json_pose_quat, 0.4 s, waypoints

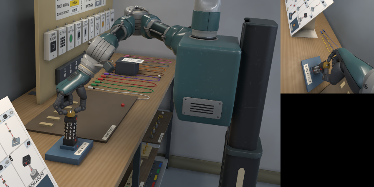R 435 15 135, 0 1 -100, 75 66 1, 11, tips 16 28 107, 19 65 108, 6 44 64, -10 41 57, -22 41 52. Base. Camera 16 1088 605, 17 -93 -32, -98 -20 6
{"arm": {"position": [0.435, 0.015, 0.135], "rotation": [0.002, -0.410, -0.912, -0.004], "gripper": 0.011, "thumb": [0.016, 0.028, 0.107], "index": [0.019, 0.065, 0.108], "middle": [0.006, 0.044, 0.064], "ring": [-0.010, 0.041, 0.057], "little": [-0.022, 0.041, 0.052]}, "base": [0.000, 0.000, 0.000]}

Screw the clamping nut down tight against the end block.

{"arm": {"position": [0.435, 0.013, 0.129], "rotation": [0.006, -0.734, -0.679, 0.006], "gripper": 0.000, "thumb": [0.020, 0.052, 0.094], "index": [0.022, 0.042, 0.094], "middle": [0.006, 0.045, 0.062], "ring": [-0.010, 0.042, 0.056], "little": [-0.021, 0.041, 0.052]}}
